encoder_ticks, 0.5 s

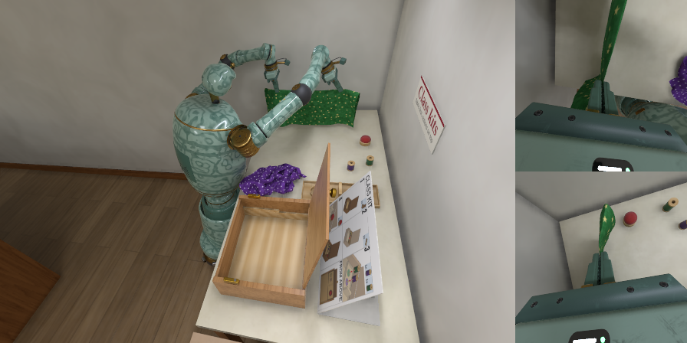R joints 129 13 -106 47 -135 114 43, 730 -237 252, 33 -40 -85, -78 -62 -1, 2. L joints 126 17 -82 88 147 -119 64, 520 24 251, 8 -11 -99, -78 -63 1, 2. Torso joints 188. Base. Camera -298 -1027 959, 35 62 -70, 79 -60 -14
3515,2193,840,2578,515,3341,2542,2,3486,2245,1118,3050,3724,689,2772,2,188,0,0,2048

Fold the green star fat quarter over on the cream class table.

3487,2410,838,2950,464,3314,2733,6,3405,2204,1102,3204,3593,796,2886,6,188,0,0,2048
